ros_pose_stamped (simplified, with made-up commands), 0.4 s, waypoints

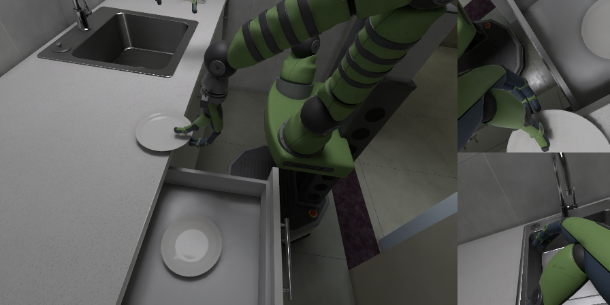R 569 -61 1114, 23 74 -63, 96 -29 1, 118, tips 15 -28 141, 23 110 144, 6 110 144. L 449 350 920, 71 0 -71, 71 0 71, 40, tips 15 -13 146, 23 -69 143, 6 -68 143. Camera 325 818 1417, -1 -65 -76, -99 -11 10
right_pose: {position: {x: 0.5695, y: -0.0610, z: 1.1144}, orientation: {x: -0.725, y: -0.540, z: -0.348, w: 0.250}}
right_gripper: {position: 0.1181}
right_thumb: {thumb_x: 0.0151, thumb_y: -0.0277, thumb_z: 0.1408}
right_index: {index_x: 0.0232, index_y: 0.1102, index_z: 0.1438}
right_middle: {middle_x: 0.0062, middle_y: 0.1104, middle_z: 0.1438}
left_pose: {position: {x: 0.4492, y: 0.3498, z: 0.9198}, orientation: {x: 0.654, y: 0.654, z: 0.270, w: 0.270}}
left_gripper: {position: 0.0404}
left_thumb: {thumb_x: 0.0150, thumb_y: -0.0133, thumb_z: 0.1465}
left_index: {index_x: 0.0231, index_y: -0.0689, index_z: 0.1434}
left_middle: {middle_x: 0.0056, middle_y: -0.0684, middle_z: 0.1434}

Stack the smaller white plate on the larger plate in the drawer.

right_pose: {position: {x: 0.5687, y: -0.0619, z: 1.1146}, orientation: {x: -0.725, y: -0.540, z: -0.348, w: 0.250}}
left_pose: {position: {x: 0.4515, y: 0.3496, z: 0.9198}, orientation: {x: 0.654, y: 0.653, z: 0.271, w: 0.270}}
left_gripper: {position: 0.0361}
left_thumb: {thumb_x: 0.0164, thumb_y: -0.0222, thumb_z: 0.1465}
left_index: {index_x: 0.0241, index_y: -0.0639, index_z: 0.1444}
left_middle: {middle_x: 0.0061, middle_y: -0.0634, middle_z: 0.1449}
